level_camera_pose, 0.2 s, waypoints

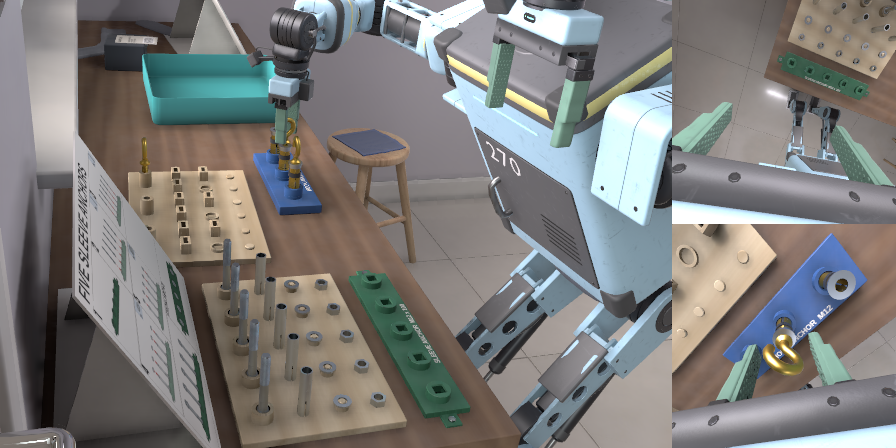R -48 569 1438, -1 100 0, 29 1 96, 54. L 235 270 795, 0 100 0, -41 0 91, 110. Base. Camera 689, 4 47 88, 100 -9 0
R488642610499600500529501596054 L559568449500600500459500591110 B500500500

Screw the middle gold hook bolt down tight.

R488642609500600500480500598054
